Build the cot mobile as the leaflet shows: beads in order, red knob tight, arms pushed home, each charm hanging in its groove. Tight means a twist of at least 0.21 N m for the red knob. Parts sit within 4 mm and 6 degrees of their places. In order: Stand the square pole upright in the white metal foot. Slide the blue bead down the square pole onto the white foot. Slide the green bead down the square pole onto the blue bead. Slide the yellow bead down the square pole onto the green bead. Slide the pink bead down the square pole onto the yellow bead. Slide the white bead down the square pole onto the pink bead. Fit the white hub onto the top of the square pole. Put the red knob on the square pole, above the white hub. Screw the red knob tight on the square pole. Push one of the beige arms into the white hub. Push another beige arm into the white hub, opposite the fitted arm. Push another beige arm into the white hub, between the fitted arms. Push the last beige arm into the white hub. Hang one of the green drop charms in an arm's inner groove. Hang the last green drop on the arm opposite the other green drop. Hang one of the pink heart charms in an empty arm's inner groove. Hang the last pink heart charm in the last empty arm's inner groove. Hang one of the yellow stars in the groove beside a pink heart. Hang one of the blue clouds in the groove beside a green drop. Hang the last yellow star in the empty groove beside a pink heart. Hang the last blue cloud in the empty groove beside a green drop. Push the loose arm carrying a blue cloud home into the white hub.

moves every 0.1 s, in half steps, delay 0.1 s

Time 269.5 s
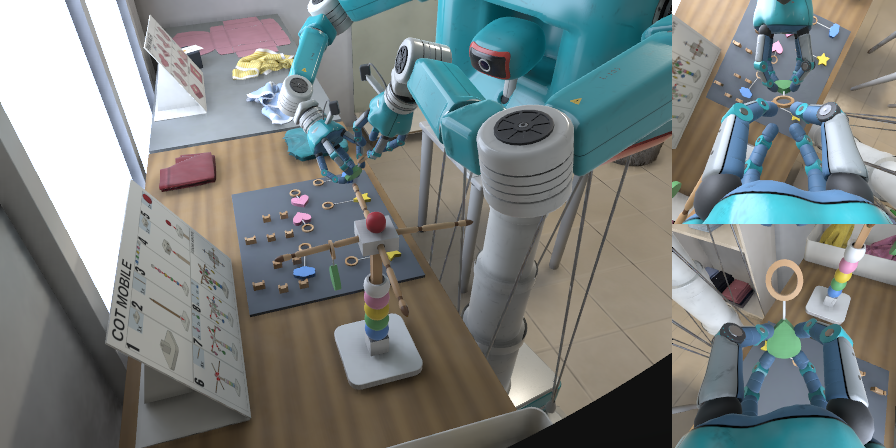C538 R503635465556552435422560482034t500477622i524500623m500524622r476500622e494581564 L513612454465585540515463591024t500519623i518500623m500482623r482500623e550569362

Ri488499495r511499496 L493520511501502502500
Ri488499495r511499496 L491522511
Ri488499495r511499496 L491522510
Ri488498496r511499496 L492516509
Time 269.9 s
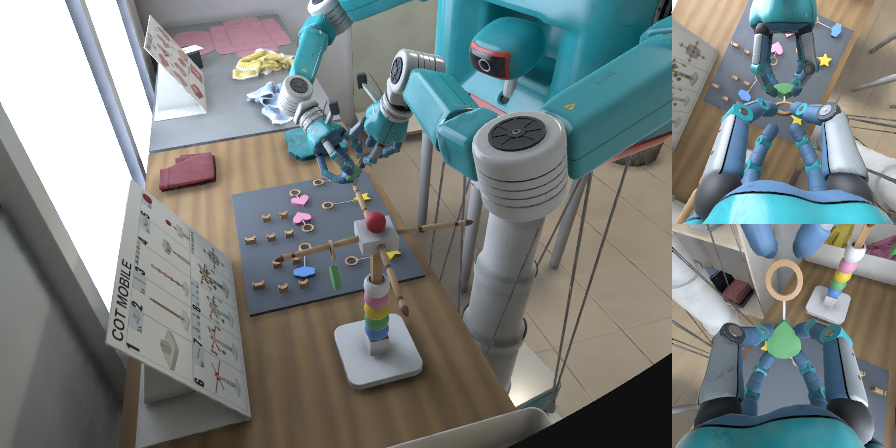C538 R503635465556552435422560482034t500477622i523500623m500524622r476500622e494581564 L511617456465584541516463591024t500519623i518500623m500482623r482500623e550571364

Ri488498496r511498496 L496510508
Ri488498496r511498496 L499504504501500502500
Ri488498495r511498496
Ri488498495r511498496
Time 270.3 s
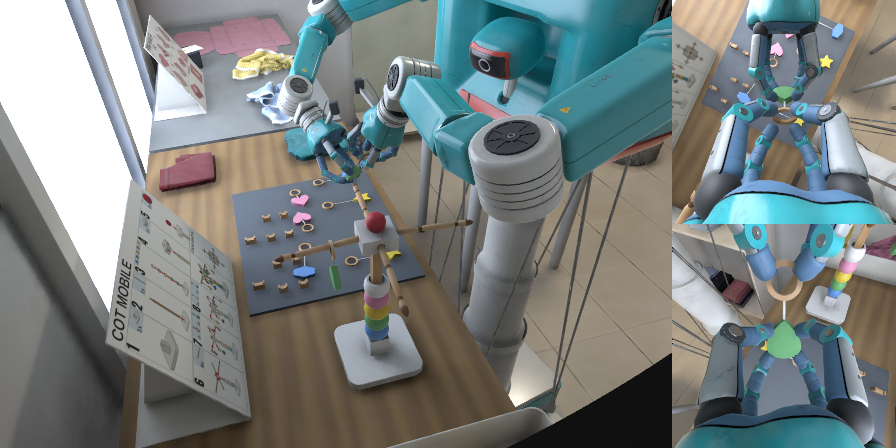C538 R503635465556552435422560482034t500477622i524500623m500524622r476500622e494581564 L510620457465584541517462591024t500519623i518500623m500482623r482500623e550573366

Ri488498495r511498496
Ri488498496r511498496 Lt500495500i495500500m500505500r505500500
Ri488498496r511498496
Ri488498496r511498496 Lt500495500i495500500m500505500r505500500
Ri488498495r511498496 Lt500497500
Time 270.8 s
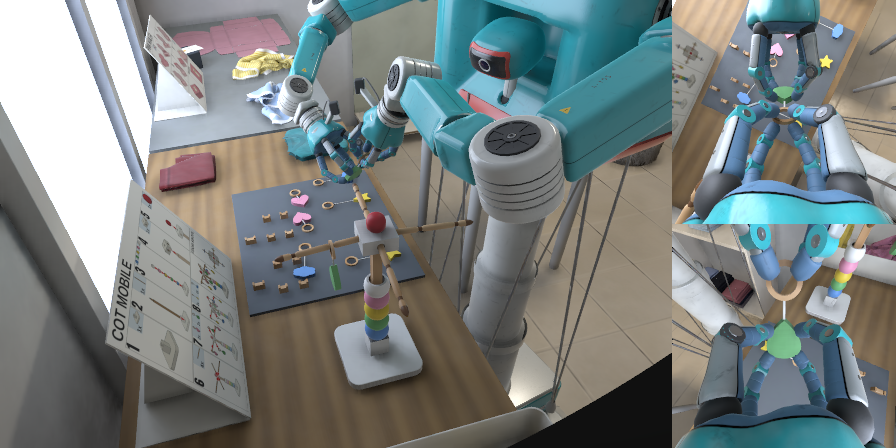C538 R503635465556552435422560482034t500477622i524500623m500524622r476500622e494581564 L510620457465584541517462591016t500515623i515500623m500485623r485500623e550574366

Ri488498495r511498496 Lt500496498i494500497m500506497r506500497
Ri488498495r511498496 Lt500498500i497500500m500503500r502500500
Ri488498495r511498496 Lt500497498i496500498m500504498r504500498
Ri488498495m500490497r511498496 Lt500495498i493500497m500506497r507500497
Ri488498495r511498496 Lm500507496
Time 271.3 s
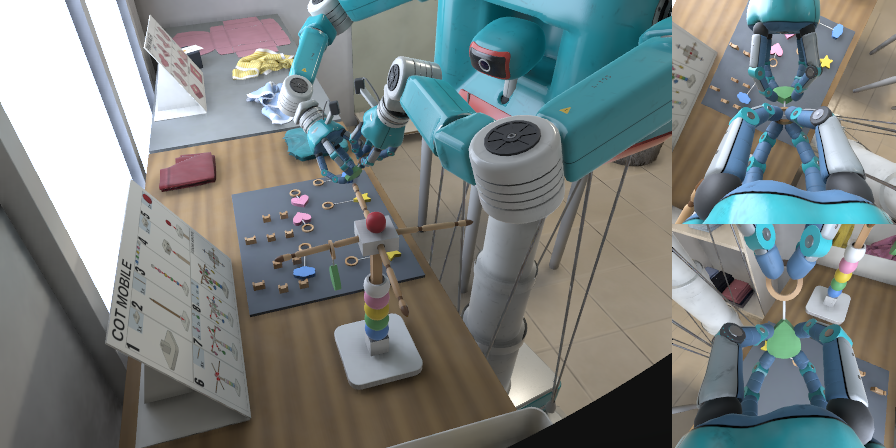C538 R503635465556552435422560482034t500477622i524500623m500524622r476500622e494581564 L510620457465584541517462591008t500511622i510500622m500490622r490500622e550574366

Ri488498495r511498496 Lm500506497r507500497
Ri488498495r511498496
Ri488498495r511498496
Ri488498495r511498496
Rt500504498i494499497m500495498r506499498
Rt500501500i499500500m500499500r501500500
Rt500498500i501500500m500502500r498500500
Rt500497500i502500500m500503500r497500500
Rt500496500i504500500m500504500r496500500
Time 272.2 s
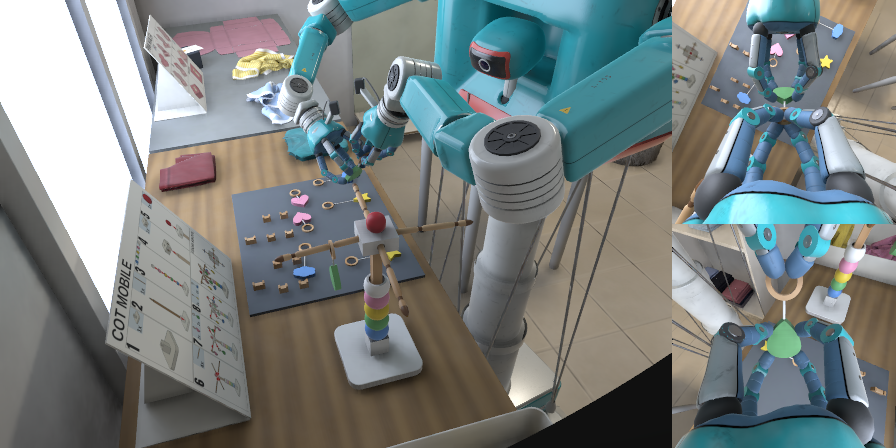C538 R503635465556552435422560482037t500475623i525500623m500525623r475500623e494581564 L510620457465584541517462591006t500510622i510500622m500490621r491500622e550574366

Rt500492500i509500500m500508500r492500500
Rm500508500
Rt500495500r494500500
Rt500497500
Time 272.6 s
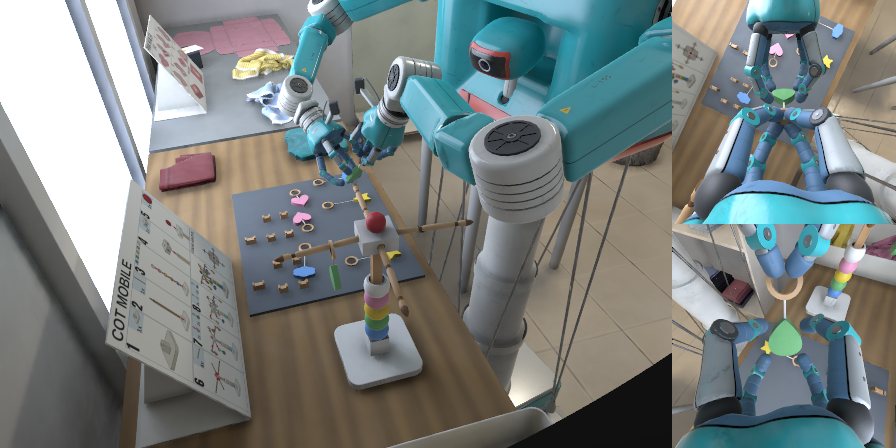C538 R503635465556552435422560482052t500467623i533500623m500532623r468500623e494581564 L510620457465584541517462591006t500510622i510500622m500490621r491500622e550574366

hold
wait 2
R496492506
R487484517
R474480534503500501500 L509496495499496496500
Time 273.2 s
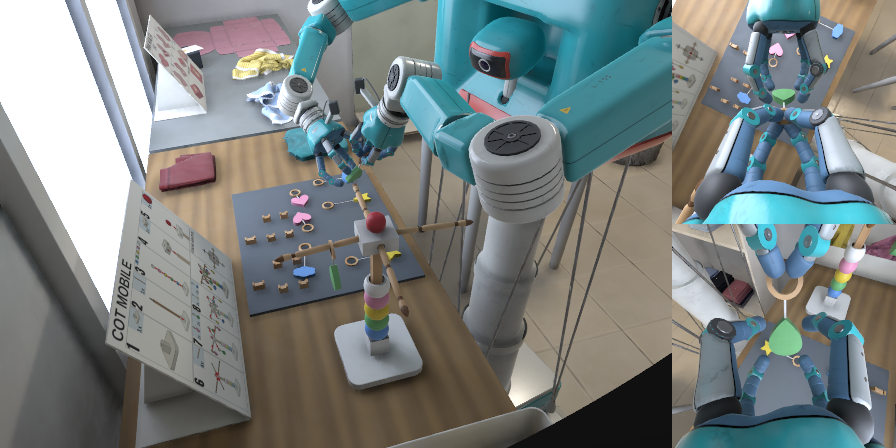C538 R503635466556552435422560482056t500465623i534500623m500535623r466500623e494580565 L510620457465584541517462591006t500510622i510500622m500490621r491500622e550573366

R464484548508502506500 L523494488497490491500
R458502557517504511500 L541492478495484485500
R458530557527506516500 L558490465491476480500
R458552561535510522500 L574488456486468473500
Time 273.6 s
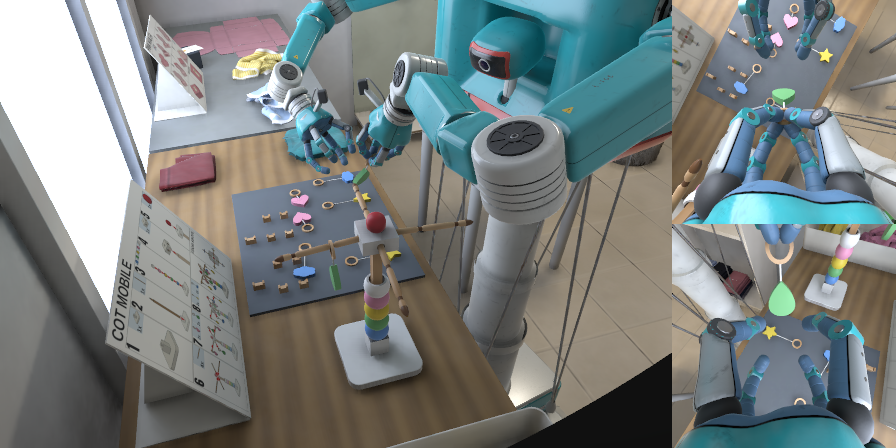C538 R495633475552559438419558487056t500465623i534500623m500535623r466500623e495574570 L515619454468587537508463593006t500510622i510500622m500490621r491500622e551573364

R455566566541512526500e492468503 L584486448485462467500
R452570569543512527500 L591488444483458468500
R450570570546512529500 L591492439481456469500
R451570572546512529500 L587494434479454469500
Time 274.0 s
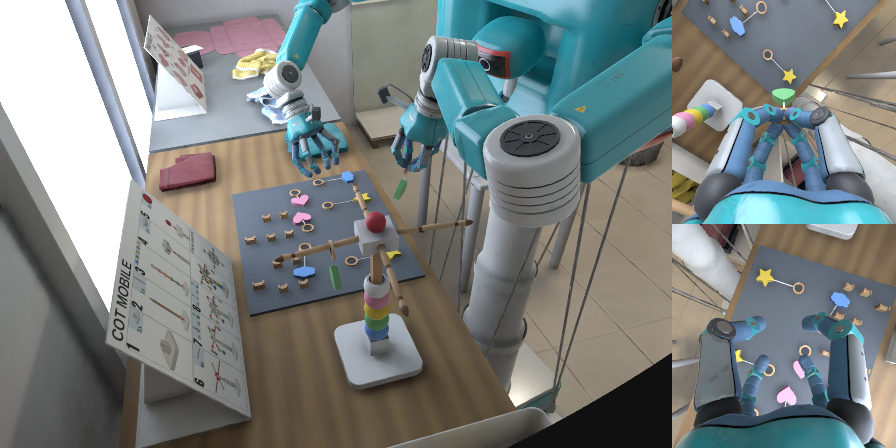C538 R484648490535582455410543509056t500465623i534500623m500535623r466500623e494568571 L533617442480596520475476594006t500510622i510500622m500490621r491500622e552571360

R452570569544512529500 L582494430476454472500t500496498m500504498
R455568566539510529500 L568496420472454474500e514478468
R461560558534510526500 L549498409471452476500e518460460
R467546545528508520500 L531498407471456478500e522450454
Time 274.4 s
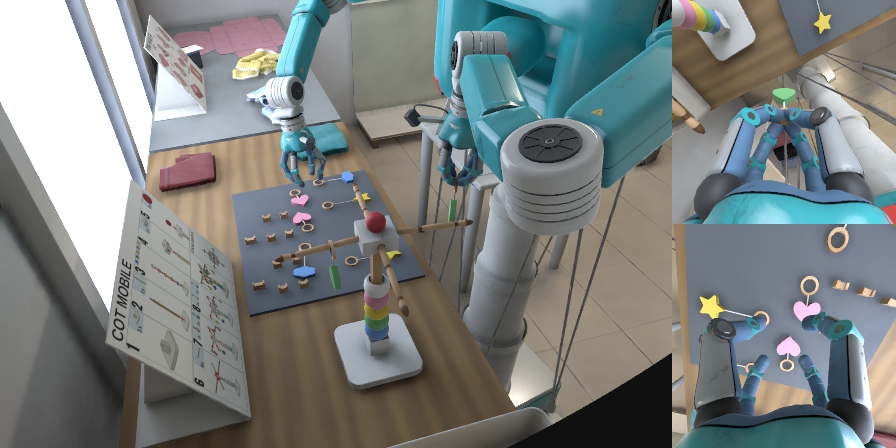C538 R473664506513598483405517527056t500465623i534500623m500535623r466500623e492569568 L550617425498600498441500581006t500510622i510500622m500490621r491500622e556569354

R477532531520506514500 L520498415475462483500e522446461
R488518519512504511500 L509498434481472488500e519458470
L505498454487480492500e517484482
L503498472490488495500e511496488
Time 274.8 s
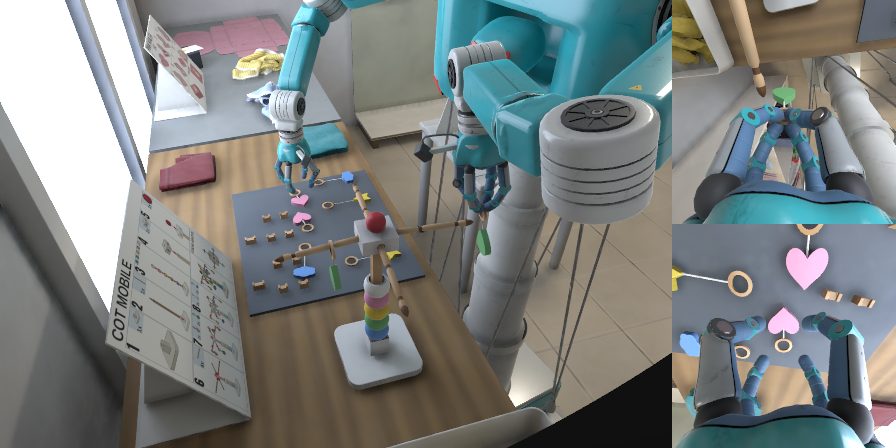C538 R467673513501600499406501534056t500465623i534500623m500535623r466500623e491572565 L555617407513597482422521559006t500510622i510500622m500490621r491500622e560558346

hold
hold
R501498502
hold
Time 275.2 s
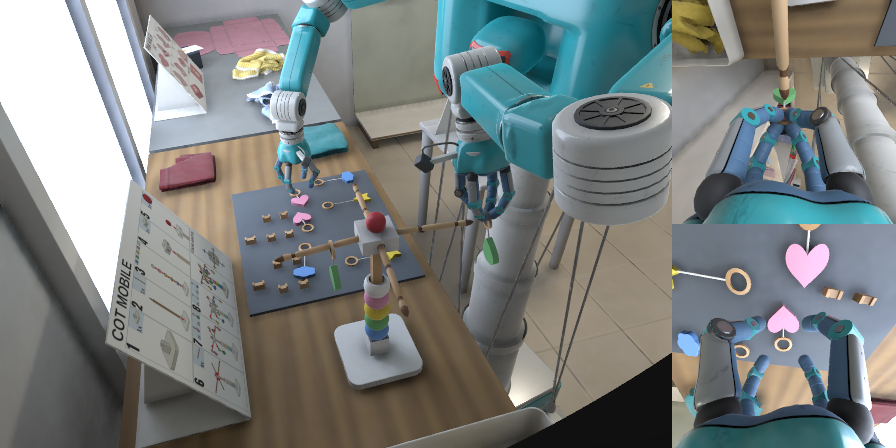C538 R467673513500600499406500534056t500465623i534500623m500535623r466500623e491572564 L555617403516596478420526553006t500510622i510500622m500490621r491500622e562558344

R501506502 L496496499
R503522501 L484494497501502502500
R503538501 L471492495504502505500
R503548501 L461492492510500509500
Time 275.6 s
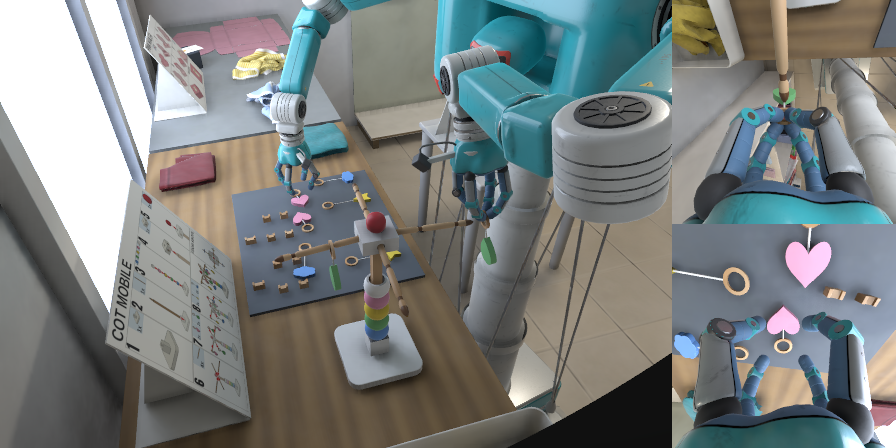C538 R467675514500600499406500534056t500465623i534500623m500535623r466500623e491574564 L554616403516596478420525554006t500510622i510500622m500490621r491500622e562557344

R502546499 L456492488512500511500
R502534499 L454494484513500513500
R503520501 L453494486515500512500
R501508502 L453494486515498512500
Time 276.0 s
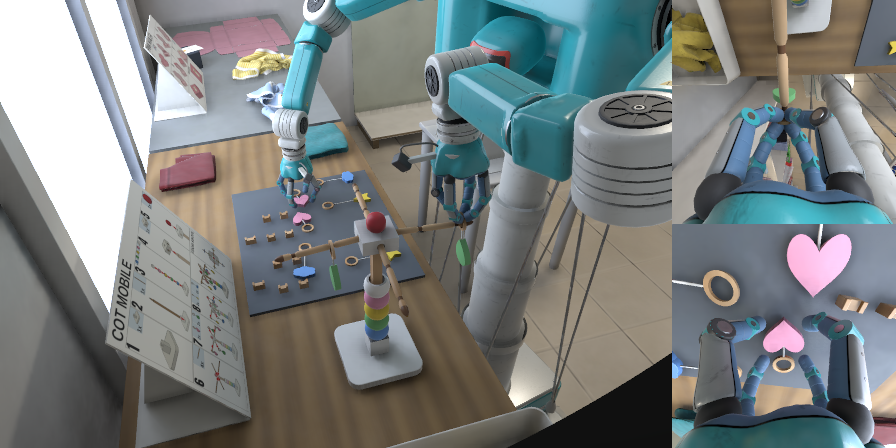C538 R467685513500600499406501534056t500465623i534500623m500535623r466500623e492581560 L544615400508599486418515556006t500510622i510500622m500490621r491500622e566556340

L455494486515498512500
L455494486515500512500
Ri501500500 L460496488510500509500
L473498495504500505500
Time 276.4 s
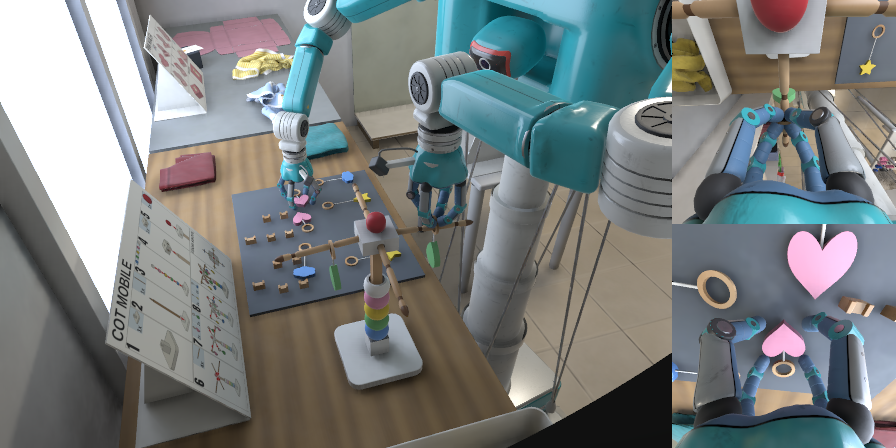C538 R467686514500600499406500534056t500465623i534500623m500534623r466500623e492581560 L533615397500600498417501556006t500510622i510500622m500490621r491500622e570556337

L485498499
hold
Rr499500501
hold
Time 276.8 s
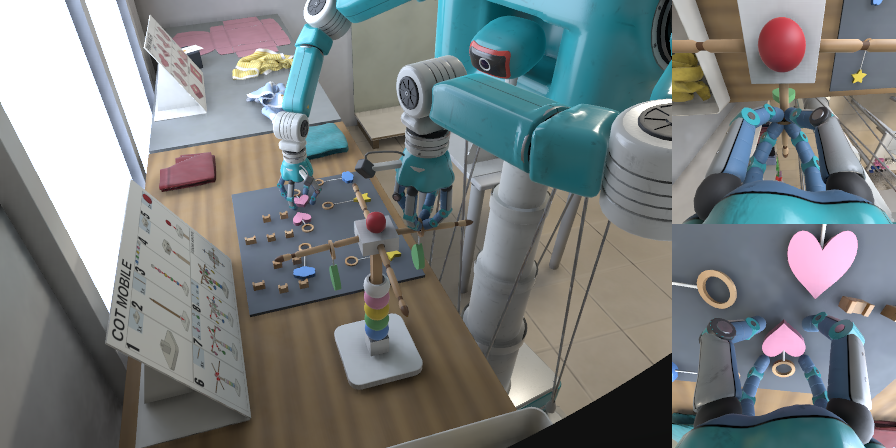C538 R467686514500600499406500534056t500465623i534500623m500534623r466500623e492581560 L529615396498600500417498556006t500510622i510500622m500490621r491500622e570556337

Rm500501501
Rt500507500i492500500m500492500r507500500 Lt500498499i497500499m500502500r503500499
Rt500511500i488500500m500488500r512500500 Lt500499500i499500500m500501500r501500500
Rt500511500i488500500m500488500 Lt500502500i502500500m500499500r499500500
Rt500506500i495500500m500494500r506500500 Lt500503500i503500500m500497500r497500500
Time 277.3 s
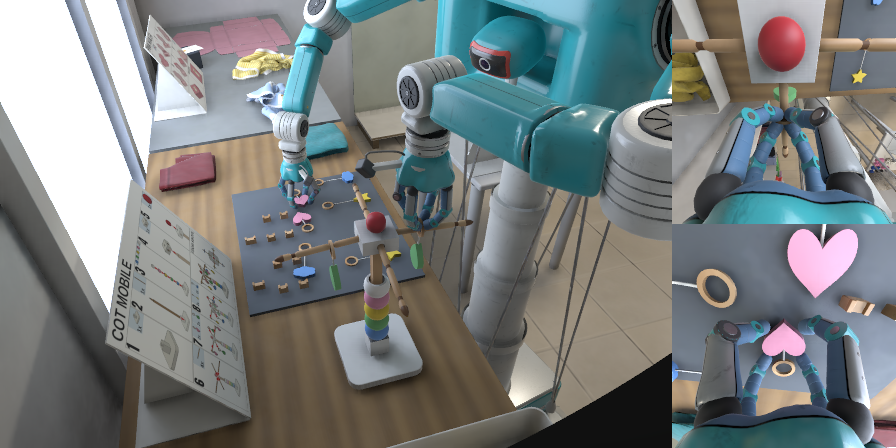C538 R467686514500600499406500534042t500473623i527500623m500528623r472500623e492581560 L529615396498600500417498556008t500511623i510500622m500489622r490500623e570556337

Rt500502499i495500498m500495498r505500498 Lt500504499i504500499m500496499r496500499
Rt500506497i490500495m500490495r510500495 Lt500506500i506500500m500494500r493500500
Rt500508496i487500494m500487494r513500494
Rm500489496r511500496 Lt500504501i504500501m500496501r495500501
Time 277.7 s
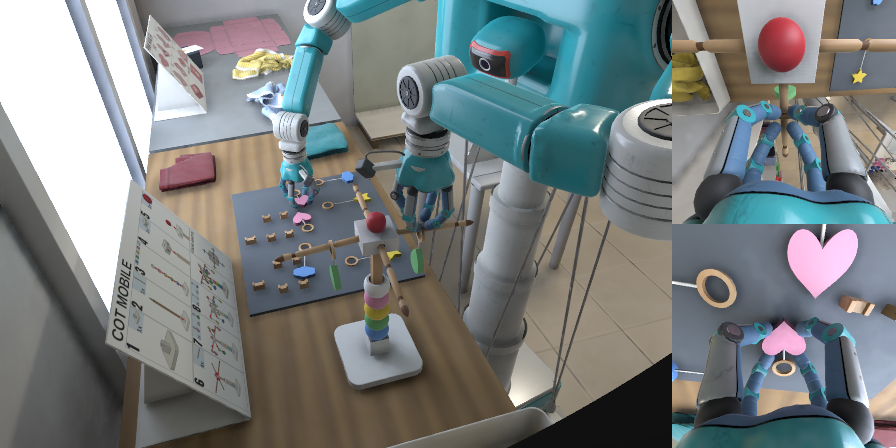C538 R467686514500600499406500534038t500474623i526500623m500525622r475500622e492581560 L529615396498600500417498556017t500516622i515500622m500485622r485500622e570556337

Lm500497501
Ri488500496 Li502500501
hold
hold
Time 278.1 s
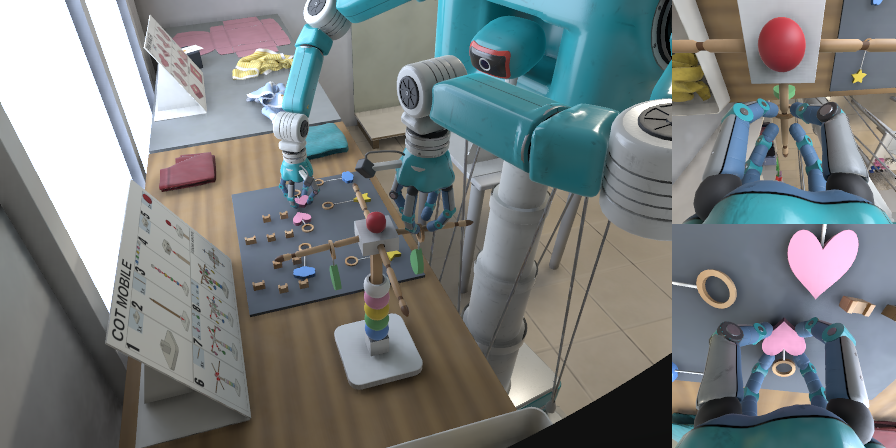C538 R467686514500600499406500534037t500474622i525500622m500525622r475500622e492581560 L529615396498600500417498556023t500518623i518500623m500482623r482500623e570556337

hold
hold
hold
R502478499 L503478501
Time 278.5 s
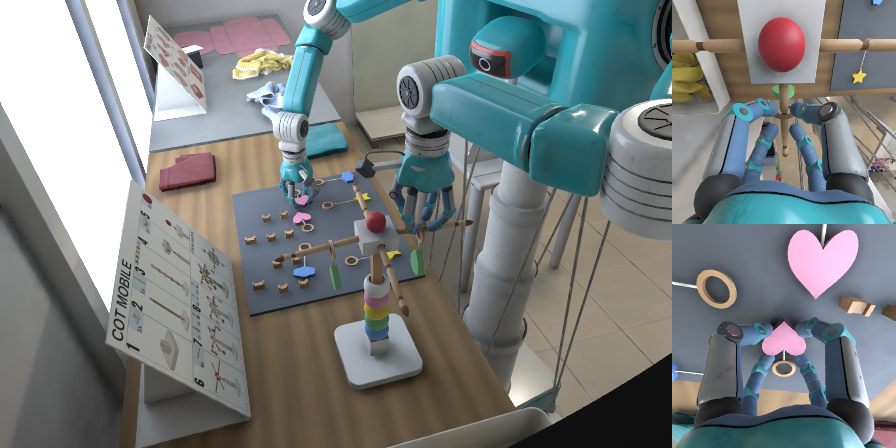C538 R467686514500600499406500534037t500474622i525500622m500525622r475500622e492581560 L529615396498600500417498556023t500518623i518500623m500482623r482500623e570556337

R502458499499504498500 L499458504501502502500
R506440492498518494500 L496452525504512507500
R513434483494532489500 L491460548508526510500
R518442477493542486500 L481480574512540515500
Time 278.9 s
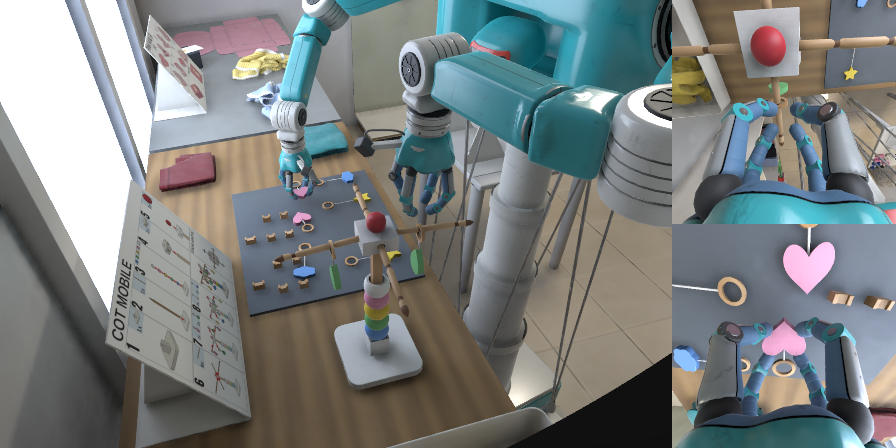C538 R468677512503600498409504542037t500474622i526500622m500525622r475500622e492577562 L528607400495600502421494561023t500518623i519500623m500482623r482500623e569553337

R521458474492548484500 L475502595514550523500
R522468471492554482500 L473514606515556526500
R523472469492558482500 L472516611514558529500
R525474468493558479500 L471516613512558534500e457526553
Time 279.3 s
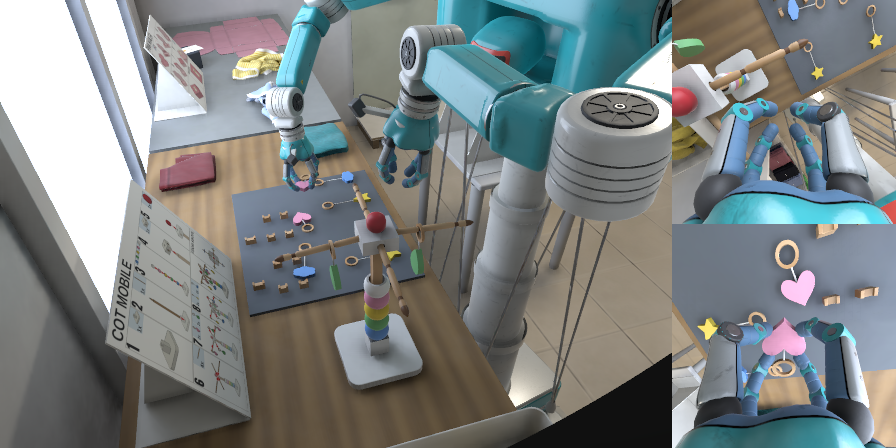C538 R473668506513598488433517572037t500474622i526500622m500525622r475500622e492573565 L522608421482597517453476585023t500518623i519500623m500482623r482500623e561557345

R527474468493558475500i488499495m501490496r510499496 L473514613510558535500
R525474468495560474500i488499495m501490496r510499496 L476512601507552533500
R525474468497560472500i488499496m501490497r510499497 L477512588507544532500
R526472466498558471500i488499496m501490497r510499497 L484508565506532523500
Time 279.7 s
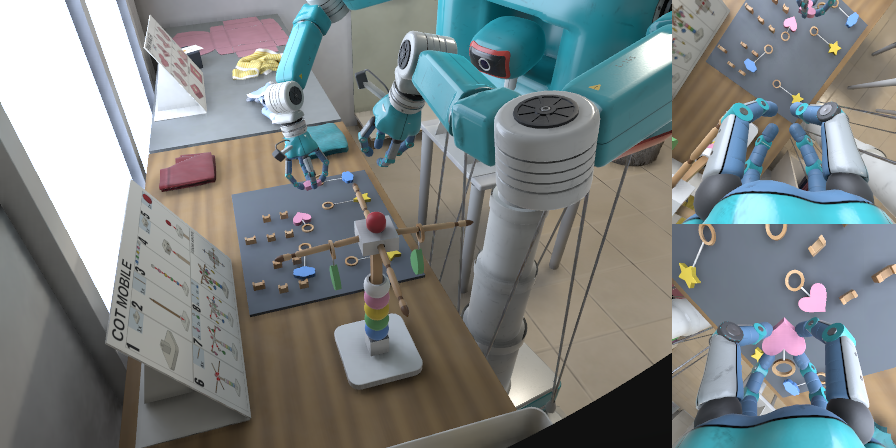C538 R478663498523594476476530592037t500474622i525500622m500525622r475500622e493573567 L516611445469589533498464593023t500518623i519500623m500482623r482500623e552562357

R526472466502556468500i488498496m501490497r510498497e497498497 L492506543503522516500
R526474466503556465500i488498495m501490496r510498496 L496500520
R524474466503554465500i488498496m501490496r510498496 L499498504501502502500
R527472468504554463500i488498496m501490496r510498496
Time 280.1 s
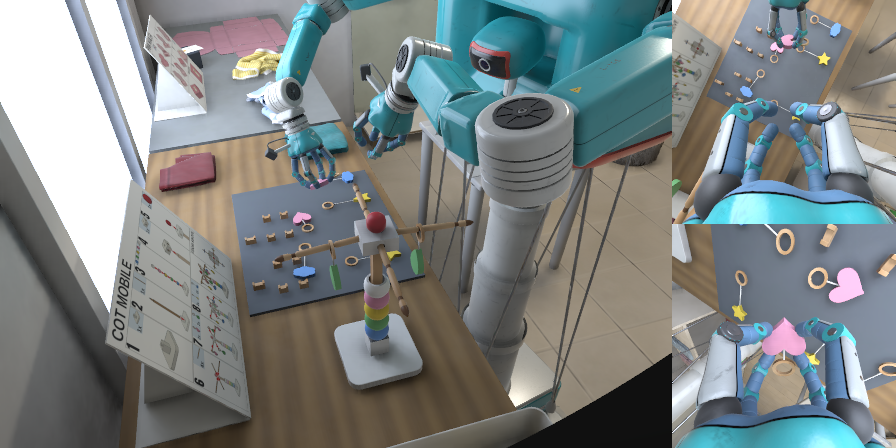C538 R484657491534587464525528593037t500474622i525500622m500525622r475500622e493573566 L513612453465585540515463592023t500518623i519500623m500482623r482500623e550565362

R527474468508552461500i488498496m501490497r510498497 L503498501
R526474466509550459500i488498495m501490496r510498496
R524474466509548459500i488498495m502490496r510498496
R525474468510548456500i488498495m502490496r510498496
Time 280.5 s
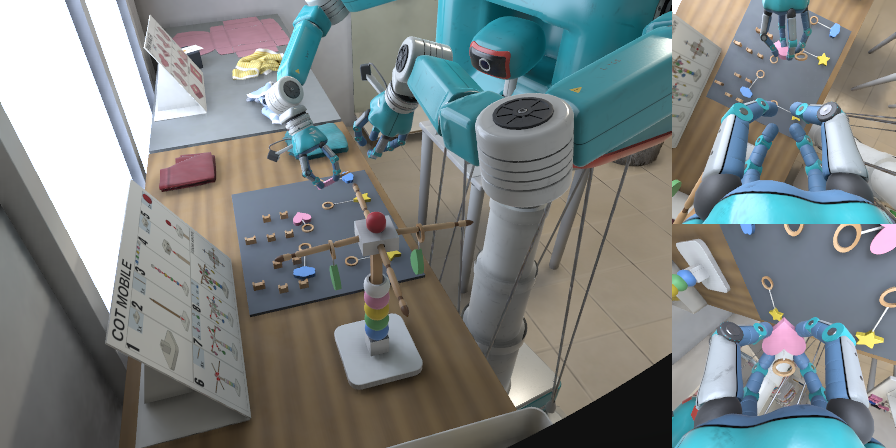C538 R490651483543578454564509576037t500474622i525500622m500525622r475500622e493574566 L513612454465585540515463592023t500518623i519500623m500482623r482500623e550565362

R527474468512546456500i488498496m502490497r510498497
R527474468514544453500i488498496m502491497r510498497
R526474466514542453500t500508497i488498496m502491497r510498497
R526472466515540452500i488498496m502490497r510498497
